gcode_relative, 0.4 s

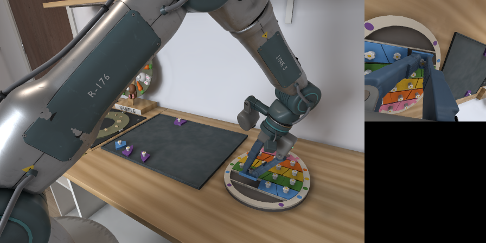R 523 238 60, -32 22 -92, -55 75 37, 12. Base. Camera 226 -283 496, 19 88 -43, 97 -24 -7

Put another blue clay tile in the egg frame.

G91 G1 X0.5 Y-1.5 Z-0.4 A0.0 B-0.2 C0.1 S8.4
